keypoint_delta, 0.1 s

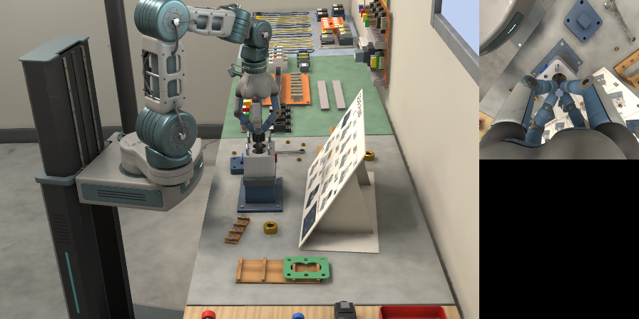R 14 705 1625, 0 100 0, 100 0 -6, 13, tips 0 -15 156, 16 0 156, 0 16 156, -16 0 157. Base. Camera 1713, -2 44 90, 100 5 0

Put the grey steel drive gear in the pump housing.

R500505500513500499488500501t500509495i484500491m500484491r516500491 B500500500
